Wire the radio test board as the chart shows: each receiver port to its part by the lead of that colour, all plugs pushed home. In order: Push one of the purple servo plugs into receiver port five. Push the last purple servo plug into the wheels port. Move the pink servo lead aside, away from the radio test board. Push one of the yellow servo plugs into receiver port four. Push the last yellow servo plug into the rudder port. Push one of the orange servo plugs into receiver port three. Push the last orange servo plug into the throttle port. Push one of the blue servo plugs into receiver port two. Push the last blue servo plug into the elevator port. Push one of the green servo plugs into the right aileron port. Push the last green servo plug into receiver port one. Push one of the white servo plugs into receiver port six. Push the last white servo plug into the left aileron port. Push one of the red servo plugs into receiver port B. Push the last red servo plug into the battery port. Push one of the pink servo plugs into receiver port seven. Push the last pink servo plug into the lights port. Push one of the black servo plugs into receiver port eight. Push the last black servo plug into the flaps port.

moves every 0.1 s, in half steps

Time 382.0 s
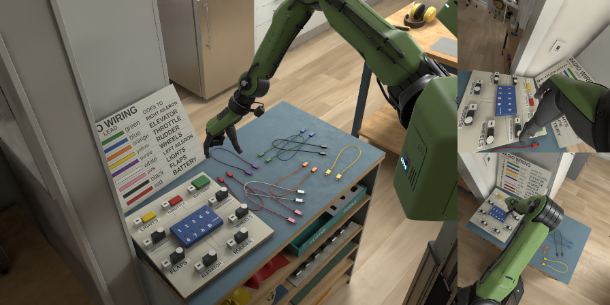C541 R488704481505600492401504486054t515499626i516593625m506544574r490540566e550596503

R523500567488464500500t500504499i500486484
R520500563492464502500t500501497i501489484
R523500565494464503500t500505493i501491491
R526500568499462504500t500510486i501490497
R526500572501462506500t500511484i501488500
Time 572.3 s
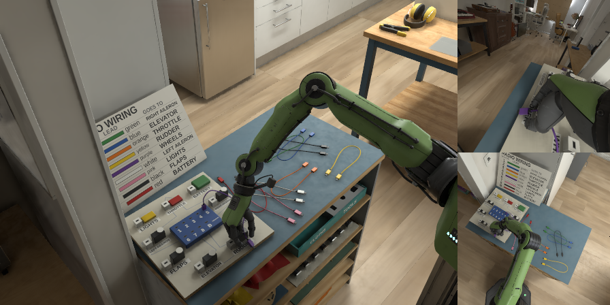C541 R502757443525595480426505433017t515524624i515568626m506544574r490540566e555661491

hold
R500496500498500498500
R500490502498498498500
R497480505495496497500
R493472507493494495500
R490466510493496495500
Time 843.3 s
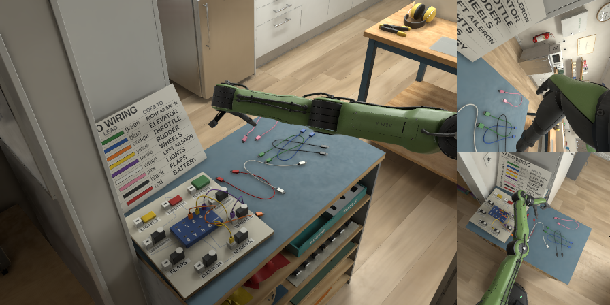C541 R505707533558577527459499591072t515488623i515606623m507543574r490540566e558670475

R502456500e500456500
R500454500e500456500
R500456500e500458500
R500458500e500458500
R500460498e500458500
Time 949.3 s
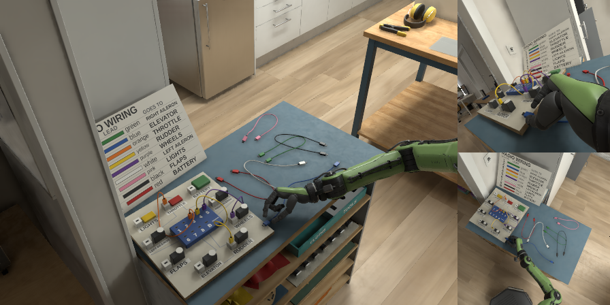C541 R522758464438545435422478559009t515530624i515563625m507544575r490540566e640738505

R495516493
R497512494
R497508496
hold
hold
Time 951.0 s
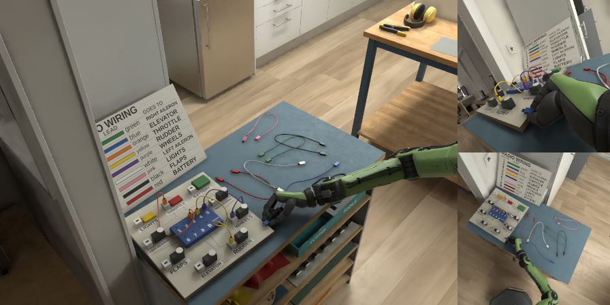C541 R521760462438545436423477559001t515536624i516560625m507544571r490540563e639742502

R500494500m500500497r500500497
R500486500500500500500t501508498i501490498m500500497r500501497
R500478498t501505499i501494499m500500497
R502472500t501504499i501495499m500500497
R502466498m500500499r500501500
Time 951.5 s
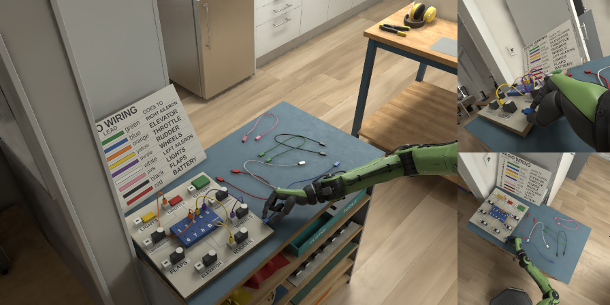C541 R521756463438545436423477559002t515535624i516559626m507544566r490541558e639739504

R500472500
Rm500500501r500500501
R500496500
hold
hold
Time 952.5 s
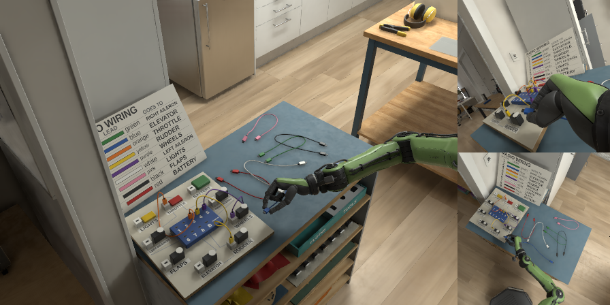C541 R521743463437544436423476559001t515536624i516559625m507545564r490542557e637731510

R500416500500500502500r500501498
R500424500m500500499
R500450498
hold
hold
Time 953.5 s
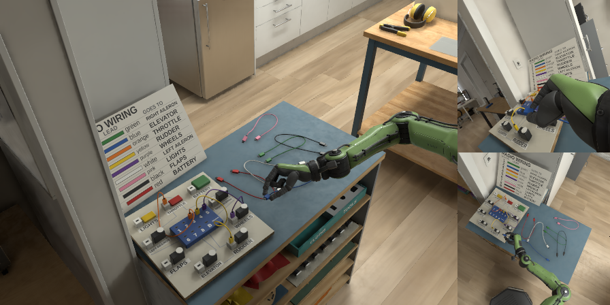C541 R521730463437543436423475559001t515536624i516559625m507545563r490543556e633716517

B521500500
B535500500
B547500500
B556500500
B563500499
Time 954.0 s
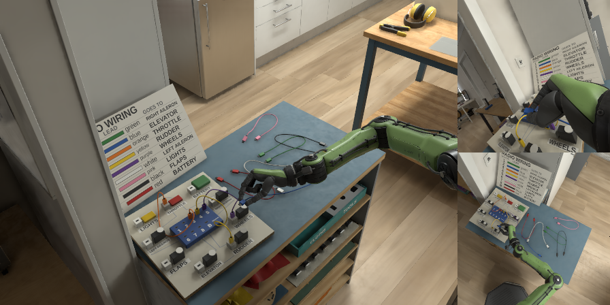C541 R500731457437543436423475559001t515536624i516559625m507545563r490543556e615716512

B566500499
B567500499
B564500499
B558500499
R502498500 B549500499
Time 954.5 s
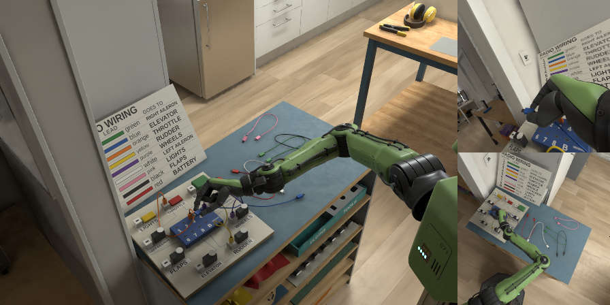C541 R468731449437544436423476560001t515536624i516559625m507545563r490543556e584716504

B538500500
B526500500
hold
hold
hold
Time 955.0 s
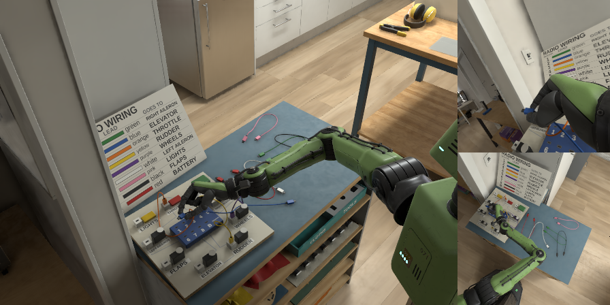C541 R460731447436543436424475560001t515536624i516559625m507545563r490543556e573716501

hold
hold
hold
hold
hold
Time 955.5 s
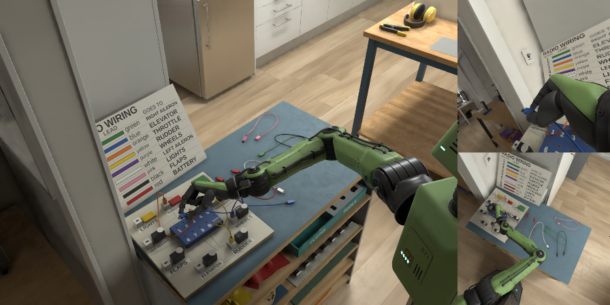C541 R461730447436543436424475560001t515536624i516559625m507545563r490543556e573716501

R504498511511500496500
R504496522523498493500
R504494522531496494500
R503494514534492497500
R502496508536490499500
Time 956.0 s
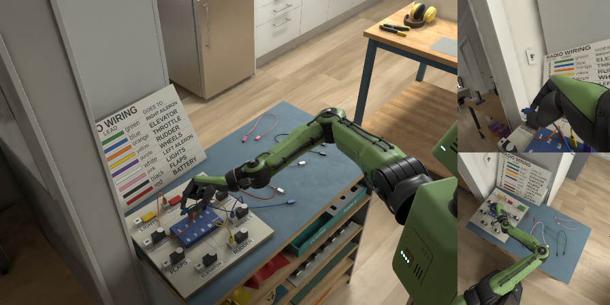C541 R461730451440559446421465550001t516536624i516559625m507545563r490543556e571702505

R501496506536490499500
R501496506536490499500
R501496506539490501500
R501498504539490501500
R501498504536488499500
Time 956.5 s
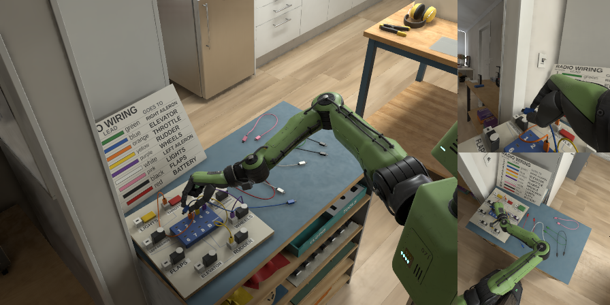C541 R462730453444575463417452529001t516536624i516559625m507545563r490543556e567689506

R499498504535488499500
R499498504536488499500
R498502502536488499500
R498502502536486499500
R498502502535486499500
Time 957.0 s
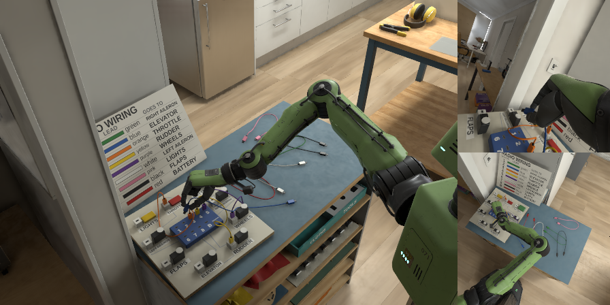C541 R462731455448584482415448503001t516535624i516559625m507545563r490543556e563677504

R498502502535486499500
R498504500534486497500
R496504501536486497500
R496504501536486497500
R496506501534484497500
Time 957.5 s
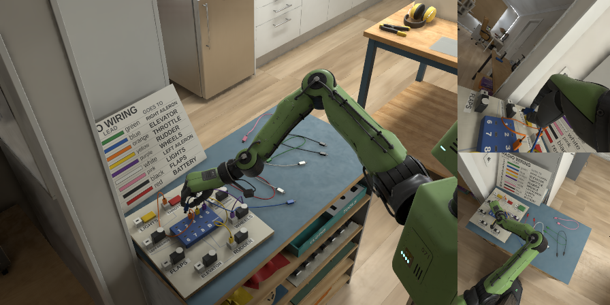C541 R461732457451587501415452479001t516535624i516559625m507545563r490543556e558666500

R496506499534484497500
R498506498534484497500
R496506499534484497500
R496508499534484497500
R496508499534484497500
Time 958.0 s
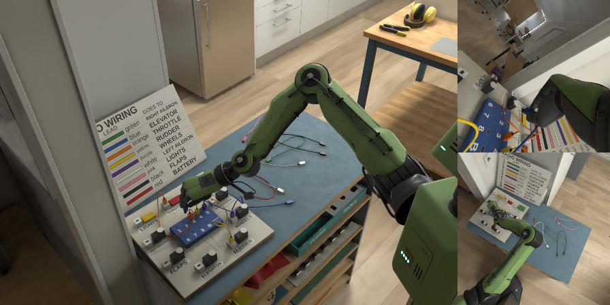C541 R460734457451584522419466451001t516535624i516559625m507545563r490543556e552658494

R496510499534482497500
R495510497534482497500
R495510497534484497500
R495512497534484497500
R494514499534484497500
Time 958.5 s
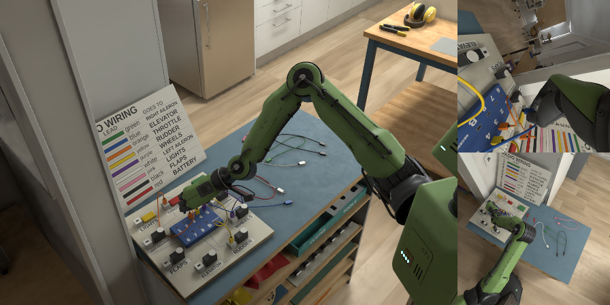C541 R459736458449577538427484434001t516535624i516559625m507545563r490543556e546652487

R490518502530488496500
R486522503524492495500
R490516502513496495500
R496508499
hold
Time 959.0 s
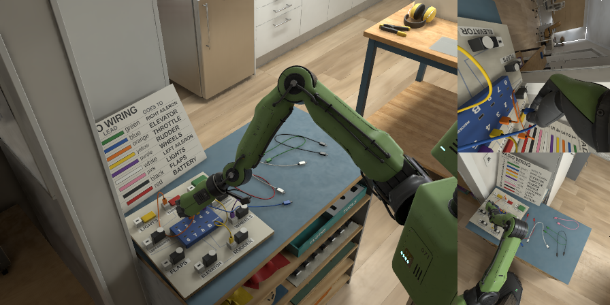C541 R457739458448571547431498427001t516535624i516559625m507545563r490543556e539649480

hold
hold
hold
R500504500
R500516500e500518500
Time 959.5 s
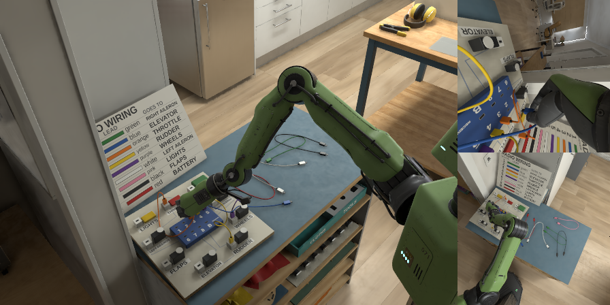C541 R457740458449572547431498428001t516535624i516559625m507545563r490543556e539649480

R500532500e502536502
R500542500e502546502
R498536500e500536500
R500520500e500522500
R500506498e500508500
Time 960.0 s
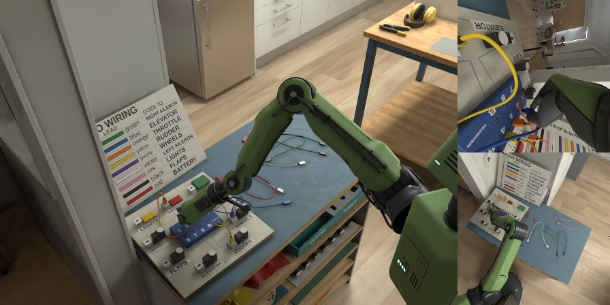C541 R457748458448571547431498428001t516536624i516559625m507545563r490543556e539657480

hold
hold
R500502502
hold
R500504502
R498504500502500498500
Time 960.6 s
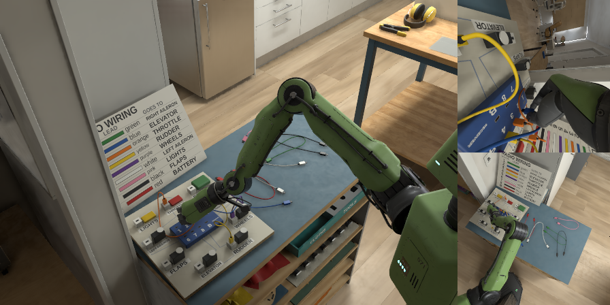C541 R457748459448572547431498428001t516536624i516559625m507545563r490543556e539658480

R498504500
R498504500
R498502502
R498502502
R498502500
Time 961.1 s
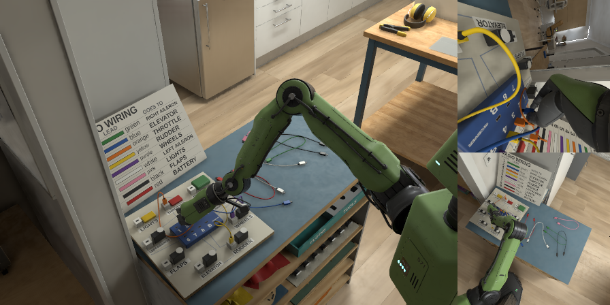C541 R456749459449572548431499428001t516536624i516559625m507545563r490543556e538658479

R496502501500500498500
R496504501
R498504500
R500504500502500500500
R500504500
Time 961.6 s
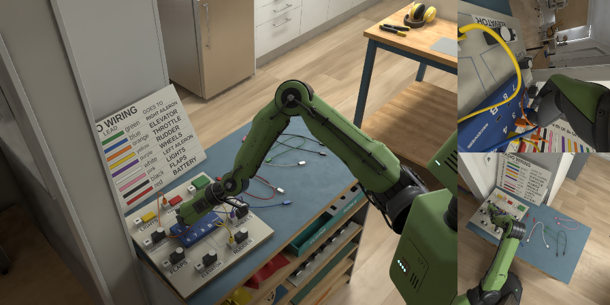C541 R456750459450572548431500428001t516536624i516559626m507545563r490543556e537658478

hold
Rt501510497i502489496
Rt501512496i502487495
Rt501514495i502485495
Rt502519493i504481493
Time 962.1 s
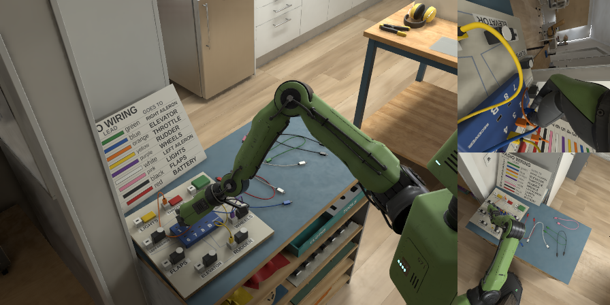C541 R456750459450572548431501428001t515536624i516559625m507545563r490543556e537658477

R500504498500500498500t503528488i505473487
R500508498500502498500t504529487i506470485
R502514498502502498500
R502516500t505529487i505470485
R502516502
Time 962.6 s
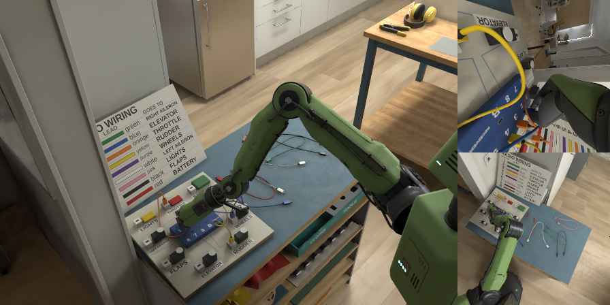C541 R456751458451572549430501428000t512538623i516559625m507544563r490543556e535658475

R503518504499502496500
hold
hold
hold
hold
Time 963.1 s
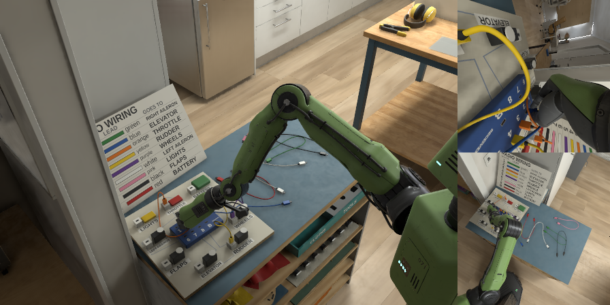C541 R456752458452572550429502429000t510539623i516559626m507544563r490543556e534658475

hold
hold
R503508506
R503506506
R503506506500500500500
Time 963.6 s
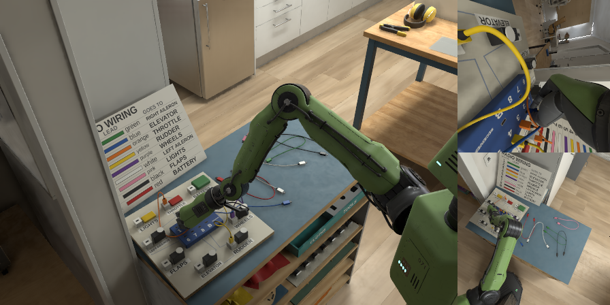C541 R456752458452572550430502429000t510539623i516560626m507544563r490543556e535658475

R503506506
R505508507
R505508507
hold
hold
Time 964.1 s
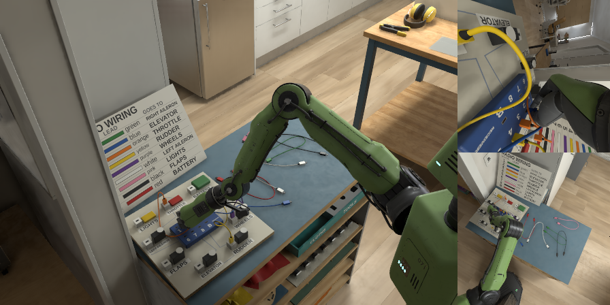C541 R456752459451572550429501429000t511540623i516560626m507544563r490543556e535658476

hold
R505508507
R508508509
R508512509
R505514507
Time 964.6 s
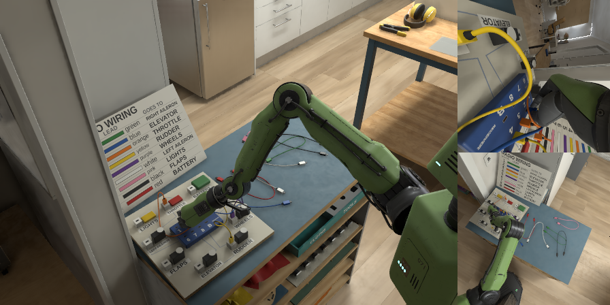C541 R457752459451572550429501429000t512540623i515561626m507545563r490543556e536658477

R505516507502502498500
R503518507
R503518506
hold
R503514507
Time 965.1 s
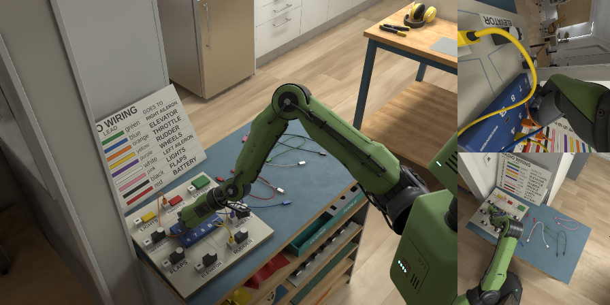C541 R457753459452571551429502430000t512541623i515562626m507544563r490543556e535659476

hold
hold
R503514506
R501514504
hold
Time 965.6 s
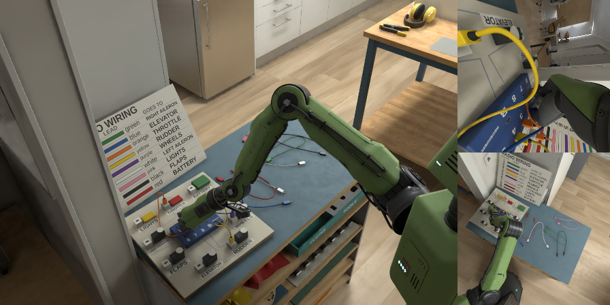C541 R457753459452571551429502430000t511541623i515562626m507544563r490543556e535659475

R500512502502500498500
R500512502
R500512500
hold
hold
R498502500500500500500
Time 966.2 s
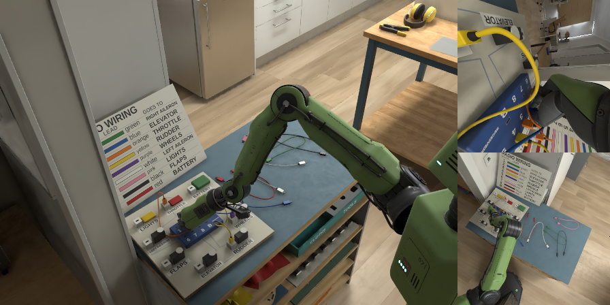C541 R457753459452571551429502430000t511540623i515561626m507544563r490543556e534658474

hold
hold
hold
hold
R500500500500500500500
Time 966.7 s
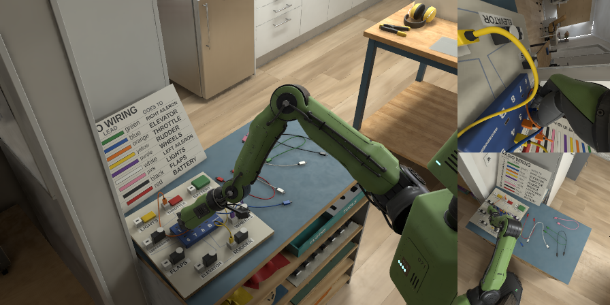C541 R457753459452571551428502430000t512539623i516560626m507544563r490543556e534658474

hold
hold
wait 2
Rt506526488i506469485
Rt504515494i503480492m499500504r500498504
Rt503500500i501495498m499499505r500498507
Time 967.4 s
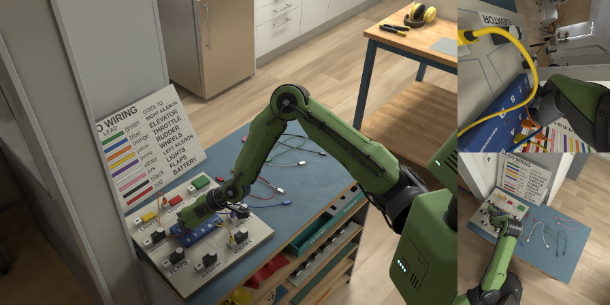C541 R456753459451571551428502430000t512539623i515560626m507544564r490543557e534658475

Rt503494501i500501500m500499506r500499507
R500502500t503493501m500500504r500499506
Rt504494501i500501500r500499504
Rt503494501m500500502
Rt503494501m500500502
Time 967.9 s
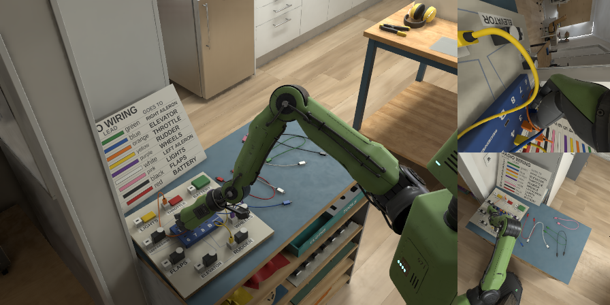C541 R456753458452571552429502430003t515535624i516562626m506544570r490540566e534658474

R500498502t502493501m500500502
R504494501498498500500m500500502
R508484500498496502500m500500502
R514470497497496507500t501493502m500500502
R517454491496496511500
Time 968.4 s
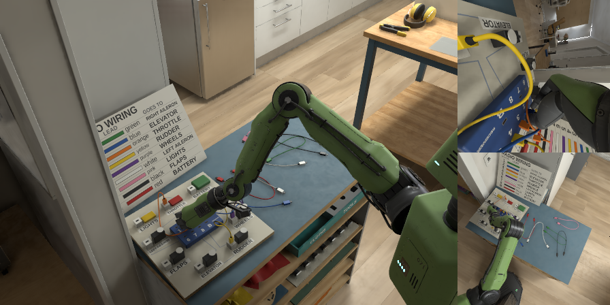C541 R457750458449570550430500429006t517532624i516562626m507544573r490540566e537658477

R521444482497496515500t499494501
R519450482499496515500t498500500
R512472489500498508500t498504499
hold
hold
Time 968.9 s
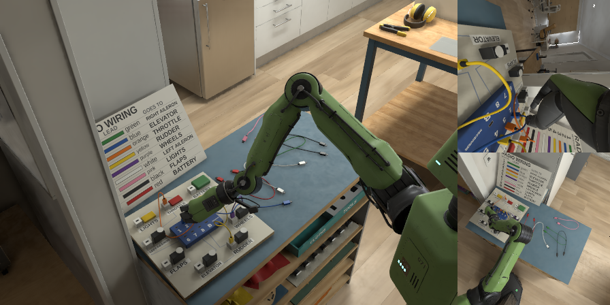C541 R461741455442566547432493427008t515530625i516562626m507544574r490540566e544657484

Rt500502500
hold
hold
Rt499497501i499505501
Rt499484502i498519502
Rt500468501i499533500
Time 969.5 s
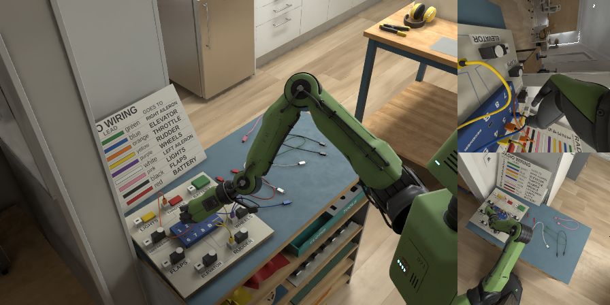C541 R461741455442566547432493427021t514523626i514574628m507544574r490540566e544657484

Rt501463498i500536497
Rt501471496i501525496
hold
hold
hold
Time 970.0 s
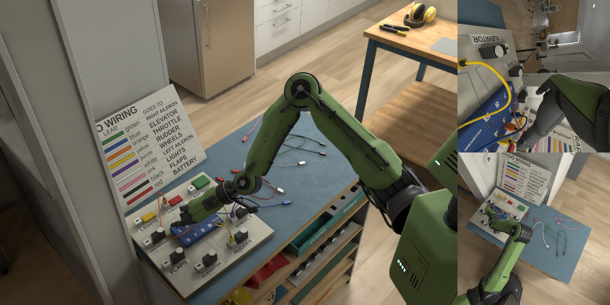C541 R461741455442566547432493427071t515488623i515605624m507544574r490540566e544657484

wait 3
R500488498500498502500t500508501i500497501
R500480498499498504500t500515501i500489501
R502484500499500504500t500516498
Rt499513491i500488497
R500500500t500514483i500488489
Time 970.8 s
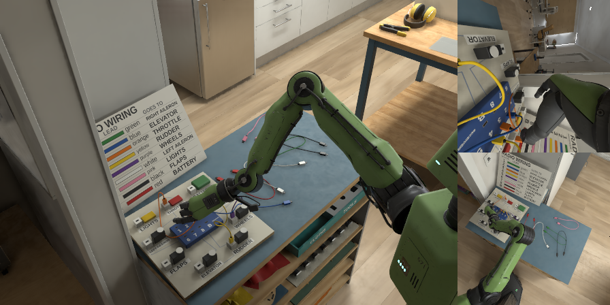C541 R461739455440565547433491427047t515506621i515592625m507544574r490540566e546658486

Ri501486483
Rt501512491i501489486
Rt501511497i501490493
Rt501510499i501490499
Rt501509499i501488500
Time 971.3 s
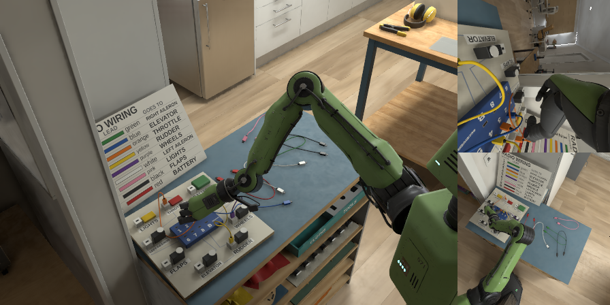C541 R461739455440565547433491427019t517524607i517572608m507544574r490540566e546658486

Ri501495500 B499500499
Ri501495500 B491500497
Rt500498500i501497499 B477500494
Rt500498499i502491497m500500498r500500498 B461500490
Rt500501500i500499500m499500500r500500501 B450501487
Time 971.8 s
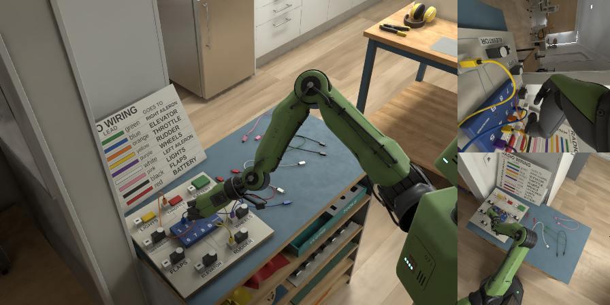C541 R469739459441565548432491428010t517528606i518562607m507544574r490540566e555657489

Rt500504499i500496499m500500499r500500499 B443501484
Rt500502501i499503502m500500501r500500501 B443501485
Ri499502501 B449501488
B460500490
B475500494
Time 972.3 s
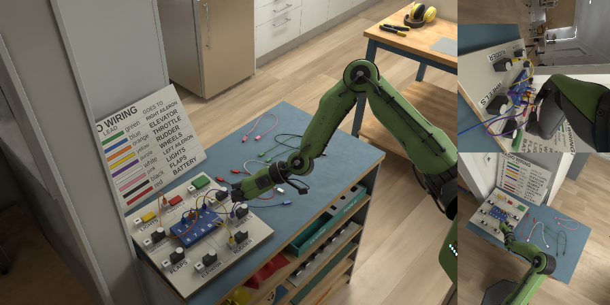C541 R498738473443565550428491431008t517531607i518562608m506544574r490540566e586658498

hold
hold
hold
hold
hold
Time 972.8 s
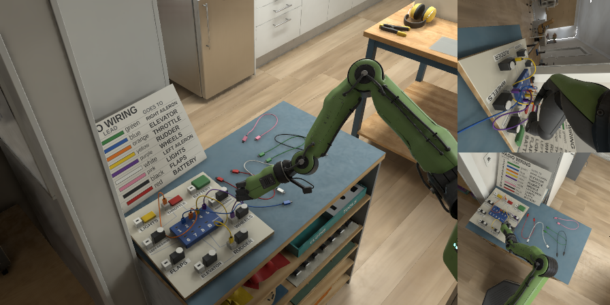C541 R501739474444565551428491431008t517530607i518563608m506544574r490540566e589658499

hold
hold
R516500507501498504500
R533498512500496510500
R535500512486496513500
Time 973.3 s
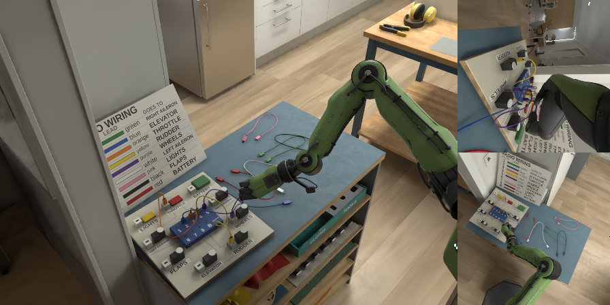C541 R503739475442564550429490431008t517530607i518563608m506544574r490540566e595664506

R519504502472496512500
R500510492467490506500
R488512488468484502500
R486512489471478499500
R488510492473472499500
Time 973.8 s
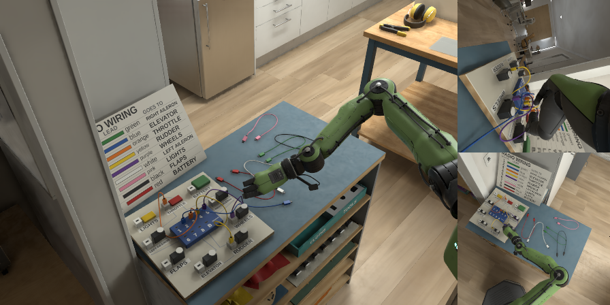C541 R505741473434570526437467429008t517530607i518563608m506544574r490540566e608686517

R493508493475470497500
R497506496478470494500
R504502499480468494500
R511500504484468493500
R518498509486466492500
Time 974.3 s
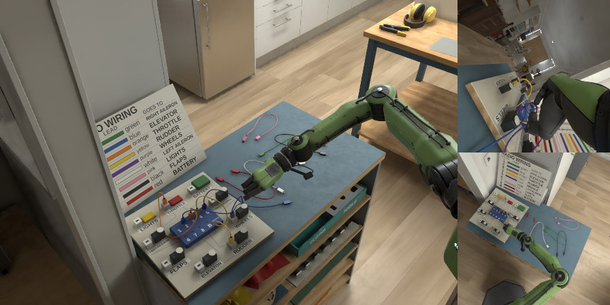C541 R505742471434575494456456422008t517530607i518563608m506544574r490540566e610691517

R525496512488466490500
R529492515491466487500
R534490518497466486500
R536490519503466483500
R536492519509468482500
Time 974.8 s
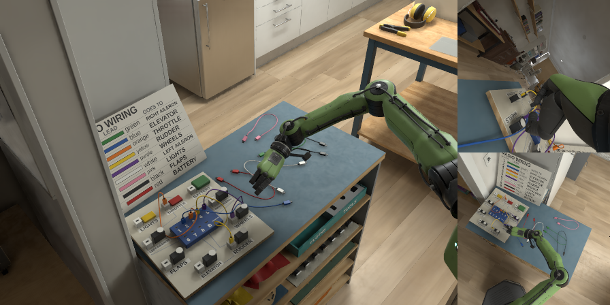C541 R513741475448581472477455414008t517530607i518563608m506544574r490540566e607685516

R532496518515470481500
R525500515521474480500
R521506512522476477500
R520510510522476477500
R522514510522476475500
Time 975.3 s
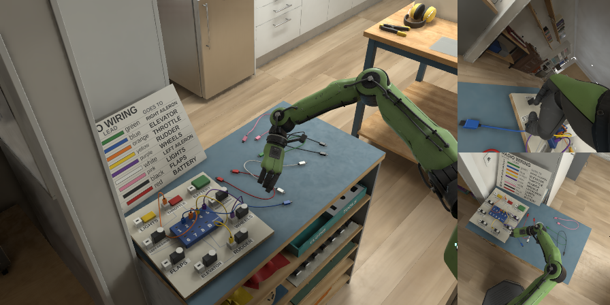C541 R520742479468591475490471405008t517530607i518563608m506544574r490540566e597672510

R522518508520476476500
R524526508519478474500
R526534509517476474500
R528542509516474477500
R528548507515474481500
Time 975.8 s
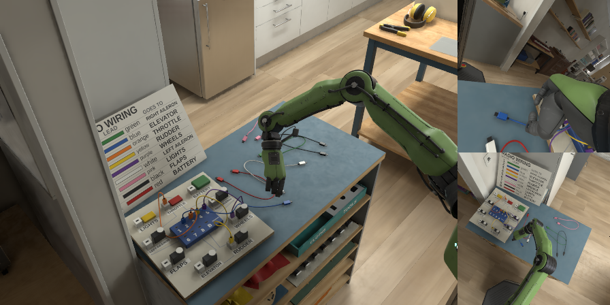C541 R527749482493599487506487401008t517530607i518563608m506544574r490540566e584667500

R525550505509480486500
R521544504505488493500
R513526504
hold
hold
